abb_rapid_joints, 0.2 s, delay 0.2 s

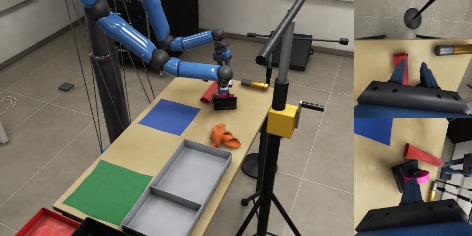R joints -10 45 44 37 -100 -14, 608 10 130, -29 55 -79, -35 70 62, 2. L joints 8 9 102 1 -100 -108, 525 275 85, 20 0 -98, 96 -18 20, 40. Torso joints 771. Base. Camera 1190 -1476 1165, -40 69 -60, 89 46 -6
T_ROB_R: MoveAbsJ [-9.9,45.1,44.4,36.7,-100.5,-13.6], vmax, fine, tool0;
T_ROB_R: g_MoveTo 1.6;
T_ROB_L: MoveAbsJ [8.4,9.2,102.2,1.5,-99.7,-108.1], vmax, fine, tool0;
T_ROB_L: g_MoveTo 39.6;
Set_torso [771.2];
Set_base [0.0,0.0,0.0];

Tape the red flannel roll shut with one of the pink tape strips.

T_ROB_R: MoveAbsJ [-11.2,43.8,48.6,37.4,-102.0,-10.8], vmax, fine, tool0;
T_ROB_R: g_MoveTo 0.3;
